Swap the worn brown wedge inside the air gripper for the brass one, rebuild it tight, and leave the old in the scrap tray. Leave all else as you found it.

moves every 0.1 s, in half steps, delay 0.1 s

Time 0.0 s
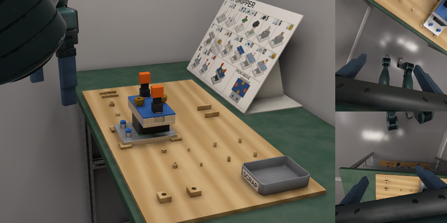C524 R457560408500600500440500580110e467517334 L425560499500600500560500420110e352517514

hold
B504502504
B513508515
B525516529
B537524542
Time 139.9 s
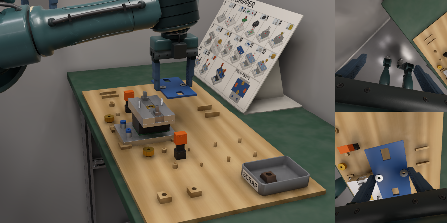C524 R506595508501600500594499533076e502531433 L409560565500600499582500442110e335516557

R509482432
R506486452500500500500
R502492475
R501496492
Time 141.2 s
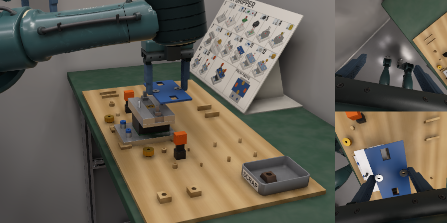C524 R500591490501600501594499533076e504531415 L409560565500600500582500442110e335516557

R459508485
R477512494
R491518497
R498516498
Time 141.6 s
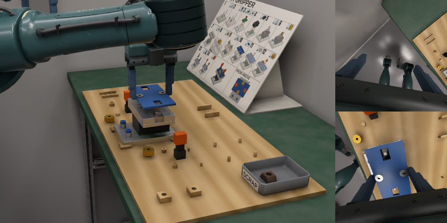C524 R492594487500600500594499533076e504532413 L409560565500600500582500442110e335516557

hold
hold
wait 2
R500504500
R500510500
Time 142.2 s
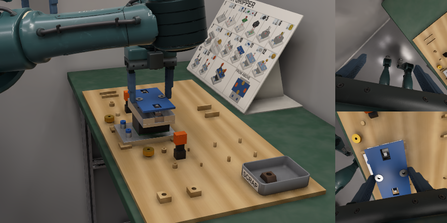C524 R492595487500600500594500533076e504533413 L410560565500600500582500442110e335516557

R500518500
R500520500e500500502
R500512500e500498500
R500502502e500498500
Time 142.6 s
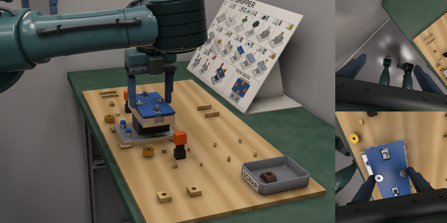C524 R492599487500600500594500533076e504534413 L410560565500600500582500442110e335516557

hold
hold
R500502500500500500510
hold
hold
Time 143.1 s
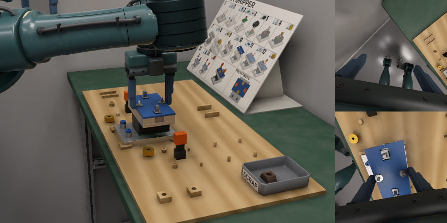C524 R492599487500600500594500533077e504533414 L409560565500600500582500442110e335516557

hold
hold
hold
R500474500
R500448498
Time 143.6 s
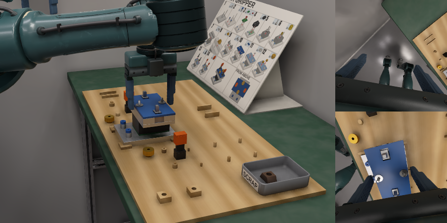C524 R492599487500600500594500533086e504533414 L410560565500600500582500442110e335516557

R501442494500504500500
R500456486500512500460
R500484464500532500460
R499510437500552500460
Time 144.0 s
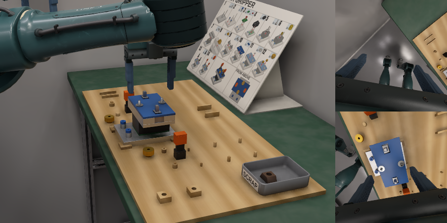C524 R492588485500600500596500526079e503531411 L409560565500600500582500442110e335516557

R498528419500566500461
R497534413500572500500
R498536419500568500500
R498538429500558500500
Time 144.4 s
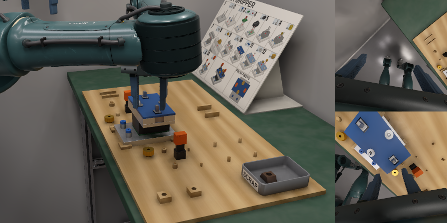C524 R492594468501600501598500478043e501537395 L410560565500600499582500442110e335517557

R498550456498536500500
R499562484498514500500
R500560498
R500548502
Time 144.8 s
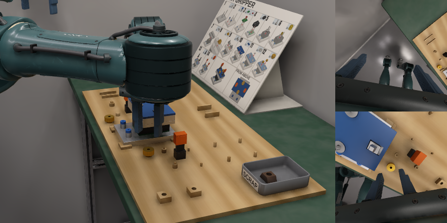C524 R492606460501600500590499457036e497542385 L409560565500600500582500442110e335517557

R500528500
hold
hold
hold
hold
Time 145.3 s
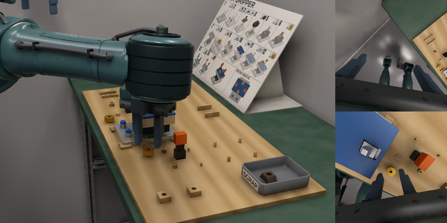C524 R492611460501600500590499457036e498543386 L409560565500600500582500442110e335516557

hold
R500498502
hold
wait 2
R500514500
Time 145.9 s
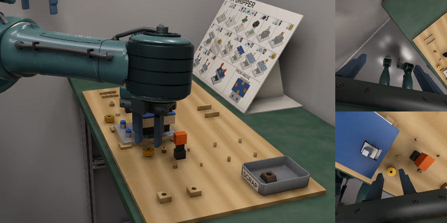C524 R492611460501600500590499457036e498543386 L409560565500600500582500442110e335516557

R500526502
R502528502
R502522500
R500516498502500502500e500496502 Le500500500
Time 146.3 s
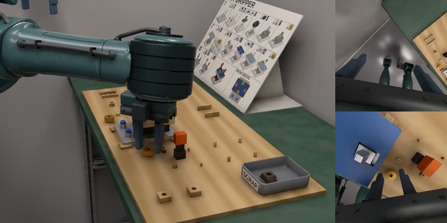C524 R492615460501600500590499457036e498543387 L410560565500600500582500442110e335516557

R498510500
R500504502
hold
hold
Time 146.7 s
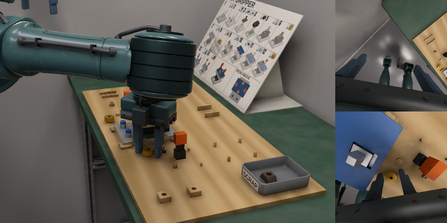C524 R492617460500600501590500457036e498543387 L410560565500600500582500442110e335516557

R500500500500500500483
hold
hold
hold
R500500500500500500492
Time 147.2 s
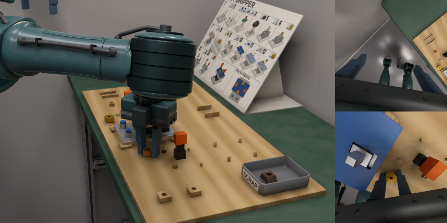C524 R492617460500600501590500457024e498543387 L409560565500600500582500442110e335516557

hold
hold
R500500500500500500504
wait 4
R500470498
R500438500500498500500
R501416504500490500500
R503410508498476498500
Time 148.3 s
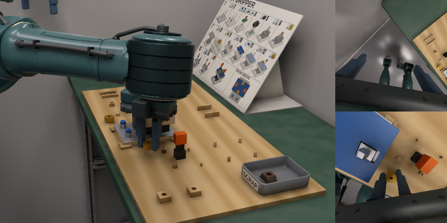C524 R492611460500600501590500457023e498543386 L410560565500600500582500442110e335516557

R505426515498446498500
R507448527498420500500
R508470533498406500500
R508484535500398500500e512480532
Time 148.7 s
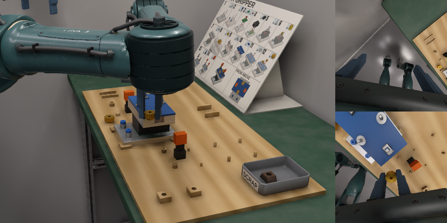C524 R493595464500600500600500493023e499539388 L409560565500600500582500442110e335516557

R508494533500396500500e510480533
R508496533500394500500e509484531
R508496533500396500500e508486535
R510496535502396500500
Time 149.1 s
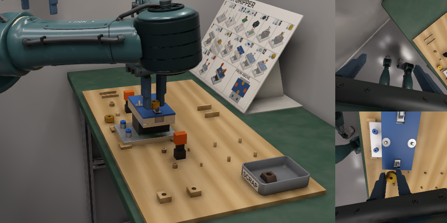C524 R495592471500600500577500564023e501536396 L409560565500600500582500442110e335517557

R508496535502396500500
R508496533500396498500
R508496533500394498500
R508496533500396500500e504488536
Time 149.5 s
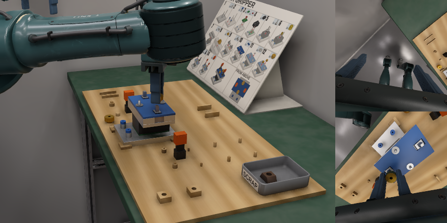C524 R496592479500600500509500600023e503534403 L410560565500600500582500442110e335517557

R508496535500396500500
R508494535500396498500
R508496533500396498500
R510496533500400500500
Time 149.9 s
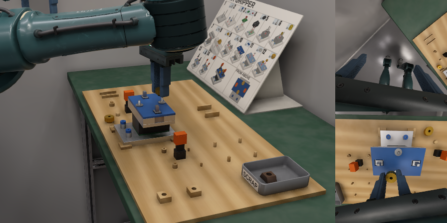C524 R498591486500600500437500578023e504532411 L410560565500600500582500442110e335516557

R506496525500418500500
R503496520502440500500e499492518
R502498510500466500500
hold
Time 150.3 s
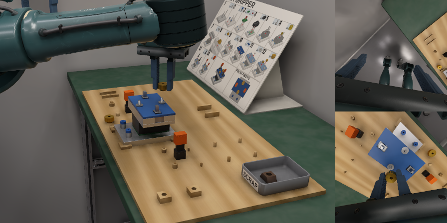C524 R499590492500600500404500528023e504532416 L410560565500600500582500442110e335517557

hold
hold
hold
R499506494500492500500
R498514486500484500500
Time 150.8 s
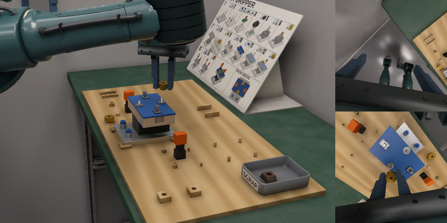C524 R499590492500600500403500522023e504531417 L409560565500600500582500442110e335517557

R496518487500484500500
R496518490500488500500
R499522494
R500522498
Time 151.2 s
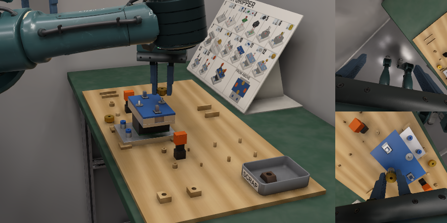C524 R499593490500600500401500512023e504533415 L410560565500600500582500442110e335517557

R500514500
hold
hold
R500500500500550500500
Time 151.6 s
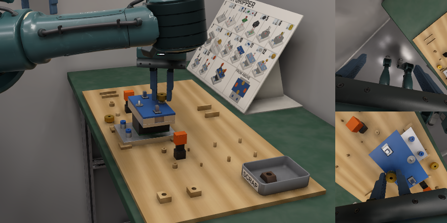C524 R499596490500600500401500511023e504534414 L409560565500600500582500442110e335517557

R500500500500598500500
R500500500500618500500e500496498
R500500500500620500500
R502500500500620500500
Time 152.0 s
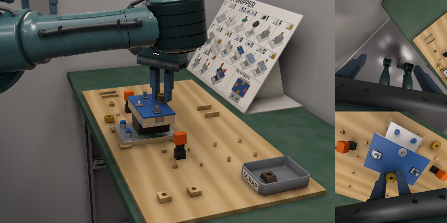C524 R499596490500600500423500563023e504534415 L409560565500600500582500442110e335517557

R502500500502620500500e499496496
R502500500500620500500
R502500500500620502500e498490502
R502500500502622500500
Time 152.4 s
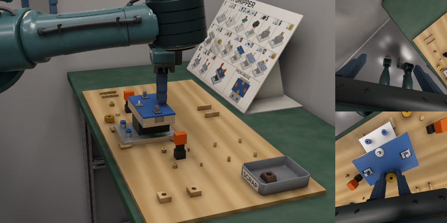C524 R499596490500600500500500600023e504533415 L409560565500600500582500442110e335517557

R502500498500622500500
R502500498500620500500
R502500498500622500500e499494496
R502500498500622500500
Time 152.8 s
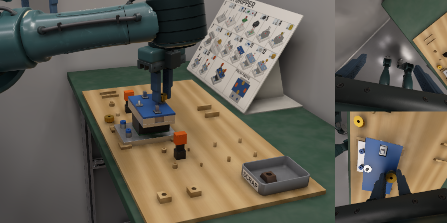C524 R499596490500600500578499562023e504532415 L409560565500600500582500442110e335517557

R502500498500618500500
R500500498500618502500e498492500
R500500498500620502500
R499500496500622502500
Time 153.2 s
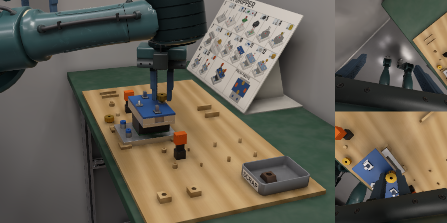C524 R499596490500600501598500479023e504531415 L409561565500600500582500442110e335517557

R499500496500620502500
R498500498498620502500
R498500498498620502500e499492504
R498500498500620502500
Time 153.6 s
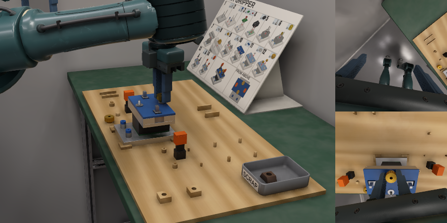C524 R499596490501600501544500410023e504531415 L410560565500600500582500442110e335517557

R498500498500620502500
R498500498500618502500e498492502
R498500498500618502500
R498500500500618502500
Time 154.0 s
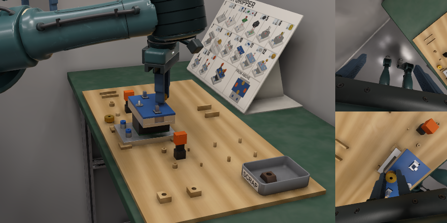C524 R499596490501600500457501410023e503529415 L410560565500600500582500442110e335517557

R498500500500612502510
R498500500500570502507
R498500500500516500500
R500500500500454500500e500498498
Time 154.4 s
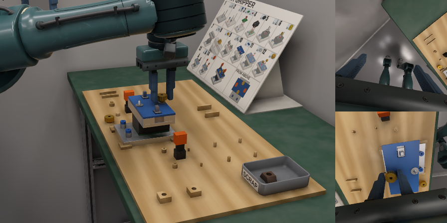C524 R499596490500600500408500461033e503529415 L410560565500600500582500442110e335517557

R500500500500406500500
R500500500500384500500
R502500500500378500500e500500500
R502500500500378500500
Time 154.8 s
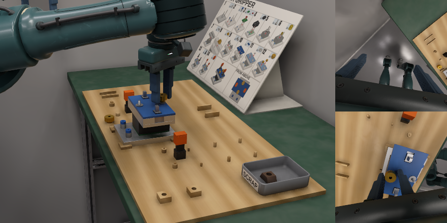C524 R499596490500600500442500418030e503529415 L409560565500600500582500442110e335517557

R500498500500380500500
R500500500500380500500
R500500500502380498500
R500500500502378498500e500502500
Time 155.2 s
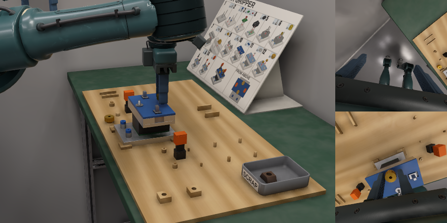C524 R499596490500600500527500404030e504530415 L409560565500600500582500442110e335517557

R500500500500378500500
R500500502500380500500
R500502500500378500500
R500500500500380500500e500500500
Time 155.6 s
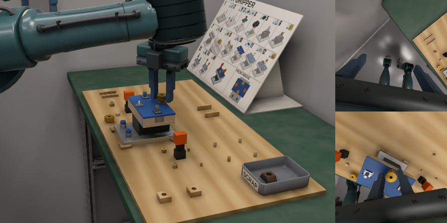C524 R499596490500600500592500461030e504531415 L409560565500600500582500442110e335517557

R500500500500380500500
R500498500500378498500
R500500500500380498500
R500500500500382500500e500500500
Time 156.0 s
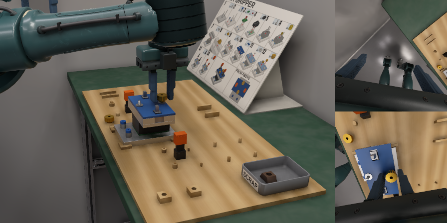C524 R499596490500600500588500548030e504532415 L409560565500600500582500442110e335517557

R500500500500378500500
R500500500500378500500
R500500498500380500500
R500500500500380500500e500500500
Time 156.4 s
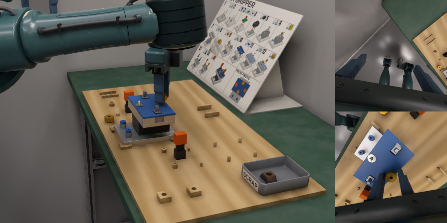C524 R499596490501600500518500598030e504533415 L409560565500600500582500442110e335517557

R500500500500378500500
R500500500500380498500
R502500500500382498500
R500500500500380500500e500500500
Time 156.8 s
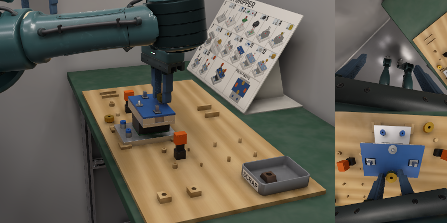C524 R499596489500600500435500576030e504534414 L409560565500600500582500442110e335516557

R500500500500388500500
R500500500500428500500
hold
hold
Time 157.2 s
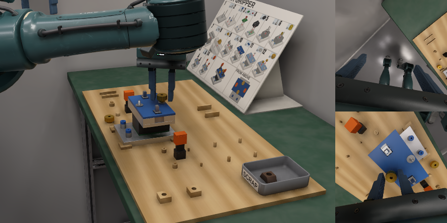C524 R499596489500600501401500511030e504534414 L409560565500600500582500442110e335516557

hold
R500500502500550500488
R500500502500598500500e499492504
R500500500500618500500
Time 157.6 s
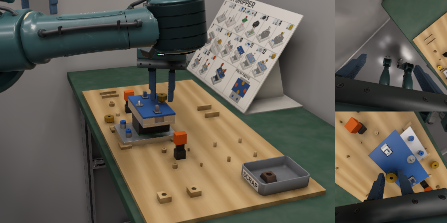C524 R499596490500600500403500523029e504535414 L409560565500600500582500442110e335516557

R500498500500620500500
R500498500500620500500
R500498500500622500492e500496498
R500498500500622500500
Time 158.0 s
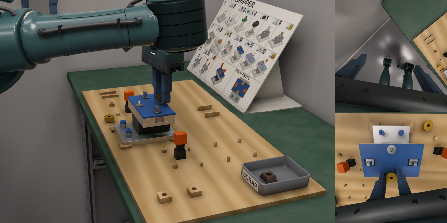C524 R499596490500600500456500590024e504534415 L410560565500600500582500442110e335517557

R500498500500622500500e498490502
R500498500500620502500
R500498498500620502500
R500498498500622500500
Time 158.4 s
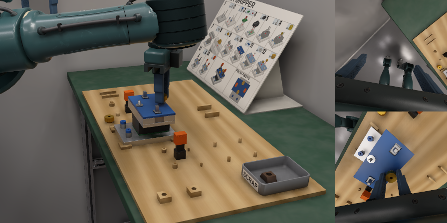C524 R499596490500600500542500591024e504532415 L409560565500600500582500442110e335517557

R500498498500622500500e500494498
R500498498500620500500
R500498498500622500500e498490500
R500498498500622500500
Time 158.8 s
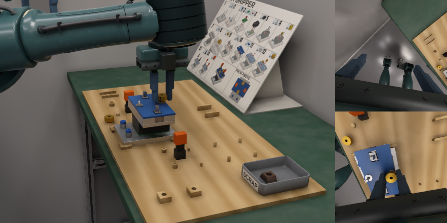C524 R499596490500600500597499524024e504532415 L410560565500600500582500442110e335516557

R500498498500620502500
R500498498500620502500
R500498498500620502500e498490502
R500498498500620502500
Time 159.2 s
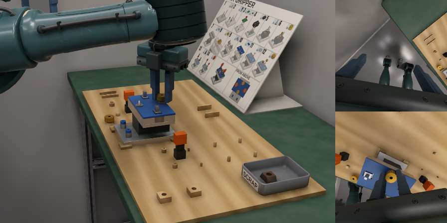C524 R499596490501600501579500438024e504531415 L410560565500600500582500442110e335517557

R498498498500620502500
R498498498500622502500
R498498498500622502500e498492502
R498498498500622502500
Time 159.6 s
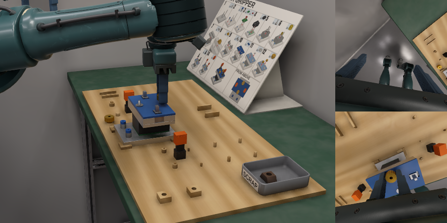C524 R499596490501600500502500400024e504530415 L410560565500600500582500442110e335516557

R498498498500620502500
R498498500500620502500
R498498500500612502510e498492502
R498498500500570500506
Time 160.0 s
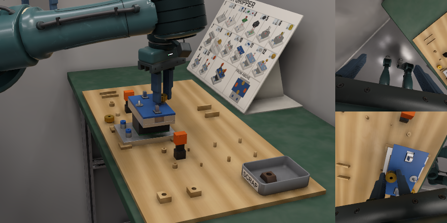C524 R499596490501600500423501436024e503529415 L410560565500600500582500442110e335516557

R500498500500518500500
R500502498500454500500
R500502498500406500500
R500500500500384500500
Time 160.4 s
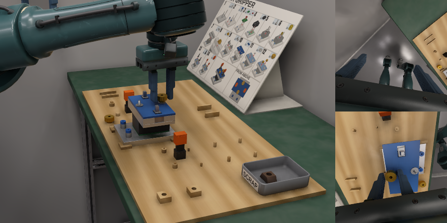C524 R499596490501600501414501450030e503528415 L409560565500600500582500442110e335516557

R500500500500380500500e500502500
R500500500500378498500
R500498502500378498500
R500500500500380500500
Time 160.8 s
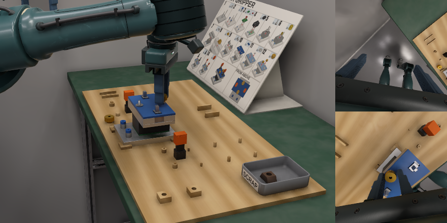C524 R499596490500600501484501401030e503530415 L409560565500600500582500442110e335517557

R502500500500380500500e500502500
R502500498500378498500
R500500500500380498500
R500502500500378500500
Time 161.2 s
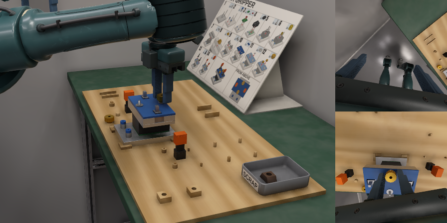C524 R499596490501600500566500425030e504531415 L409560565500600500582500442110e335517557

R500500502500380500500e500500502
R500500500500380500500
R500498500500380500500
R500500500500380500500
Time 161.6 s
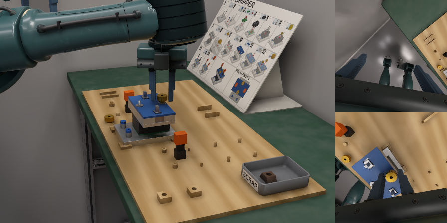C524 R499596490500600500600500505030e504531415 L410560565500600500582500442110e335516557

R500500500500380500500e500500500
R500500500500380500500
R500500500500380500500
R502500500500378498500
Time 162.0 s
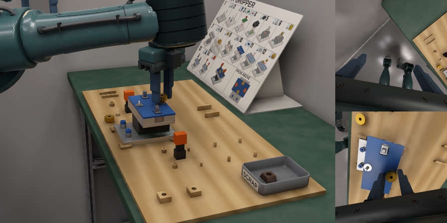C524 R499596490500600500559500581030e504532415 L409560565500600500582500442110e335517557

R500500500500380500500e500500500
R500500500500380500500
R500500500500378500500
R500500498500378500500e500502500
